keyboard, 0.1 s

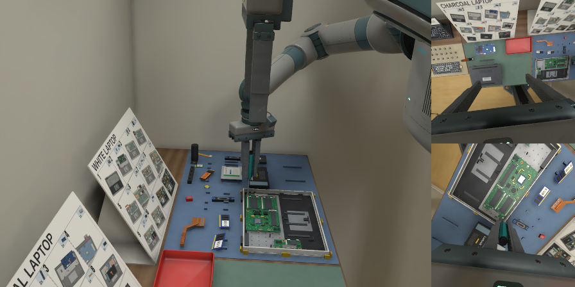R 122 641 1301, 0 100 0, -92 1 -40, 19. L 68 223 715, 0 100 0, 0 0 100, 128. Base. Camera 736, 1 39 92, 100 -3 0

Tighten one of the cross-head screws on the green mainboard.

R> q11 x18
